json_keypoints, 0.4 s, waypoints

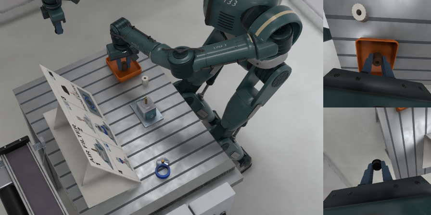R 586 -345 152, 1 0 -100, 10 99 0, 23. L 417 -155 29, 0 0 -100, 99 -17 0, 24. Base. Camera 922 992 1575, -28 -48 -83, -87 50 0
{"right": {"points": [585.7, -345.0, 272.0, 584.3, -365.9, 151.9, 588.7, -323.2, 152.1]}, "left": {"points": [417.2, -154.4, 149.3, 438.8, -158.5, 29.3, 395.5, -151.2, 29.3]}, "base": [0.0, 0.0, 0.000]}

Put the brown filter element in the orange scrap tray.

{"right": {"points": [585.7, -345.1, 272.4, 584.8, -360.6, 152.3, 588.0, -328.8, 152.4]}, "left": {"points": [417.3, -154.8, 144.3, 444.9, -159.9, 24.4, 389.8, -150.5, 24.3]}, "base": [-0.2, -0.1, 0.000]}
